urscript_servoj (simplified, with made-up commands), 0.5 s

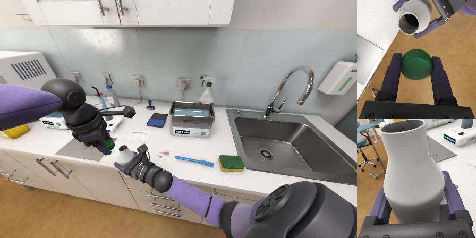R joints 9 17 -28 96 -8 -3 -151, 441 -40 103, 89 45 0, 45 -89 -6, 53. L joints 116 9 -115 73 118 -69 127, 419 -15 220, 10 -12 -99, -94 31 -13, 34. Torso joints 472. Camera 101 -51 500, 65 -46 -60, -58 -82 0
right: servoj([0.1511, 0.2900, -0.4879, 1.6718, -0.1454, -0.0593, -2.6353])
right: rq_move(55)
left: servoj([2.0251, 0.1506, -2.0154, 1.2703, 2.0669, -1.2093, 2.2217])
left: rq_move(127)
set_torso([0.472])

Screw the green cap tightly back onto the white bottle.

right: servoj([0.1315, 0.2151, -0.4959, 1.6725, -0.2210, -0.0823, -2.6852])
right: rq_move(77)
left: servoj([2.0240, 0.1505, -2.0154, 1.2693, 2.0668, -1.2089, 2.2208])
left: rq_move(155)
